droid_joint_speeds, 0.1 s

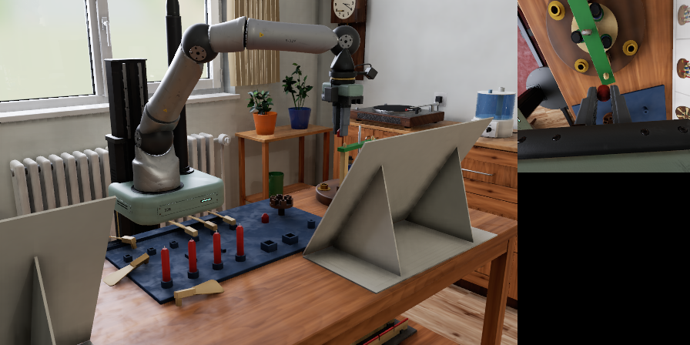R joints 3 39 54 70 -31 85 -33, 558 271 203, 0 0 -100, 98 -18 0, 17. Torso joints 435. Base. Camera 1387 -678 431, -75 61 -26, 63 77 -1

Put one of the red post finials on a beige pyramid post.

[-0.02, 0.06, -0.03, 0.03, -0.03, -0.09, 0.02, 1.00, 0.000, 0.000, 0.000, 0.00]
